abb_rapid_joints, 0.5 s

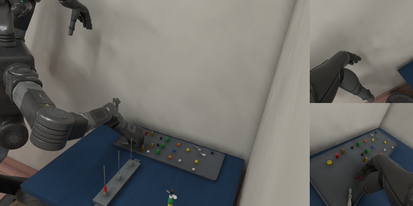R joints 82 88 -101 127 -146 53 -77, 418 -380 24, 18 25 -95, 81 -58 0, 4, tips 15 33 123, 15 62 124, 6 43 73, -10 40 65, -21 39 59. L joints 161 -11 -92 72 119 -115 105, 299 -96 469, 1 10 -99, -85 -52 -6, 96, tips 15 12 123, 21 -106 124, 4 -106 125, -13 -107 122, -28 -104 102. Torso joints 242. Base. Camera -30 -1172 693, 50 74 -45, 84 -54 6
T_ROB_R: MoveAbsJ [81.6,88.2,-100.6,126.7,-146.4,53.0,-77.1], vmax, fine, tool0;
T_ROB_R: g_MoveTo 4.1;
T_ROB_R: Set_thumb [15.3,33.2,123.3];
T_ROB_R: Set_index [15.5,61.6,124.4];
T_ROB_R: Set_middle [6.3,43.2,73.1];
T_ROB_R: Set_ring [-9.9,40.2,65.0];
T_ROB_R: Set_little [-21.5,39.4,58.6];
T_ROB_L: MoveAbsJ [160.8,-10.6,-92.2,71.9,118.6,-115.1,104.5], vmax, fine, tool0;
T_ROB_L: g_MoveTo 96.0;
T_ROB_L: Set_thumb [15.0,12.0,123.1];
T_ROB_L: Set_index [21.1,-105.7,124.2];
T_ROB_L: Set_middle [4.0,-106.2,125.3];
T_ROB_L: Set_ring [-12.5,-106.9,121.5];
T_ROB_L: Set_little [-28.1,-104.4,102.2];
Set_torso [241.9];
Set_base [0.0,0.0,0.0];

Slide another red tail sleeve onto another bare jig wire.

T_ROB_R: g_MoveTo 1.0;
T_ROB_R: Set_thumb [15.2,34.4,123.8];
T_ROB_R: Set_index [15.3,58.2,125.7];
T_ROB_R: Set_middle [6.2,43.2,74.9];
T_ROB_R: Set_ring [-9.4,40.2,65.7];
T_ROB_R: Set_little [-21.3,38.6,59.2];
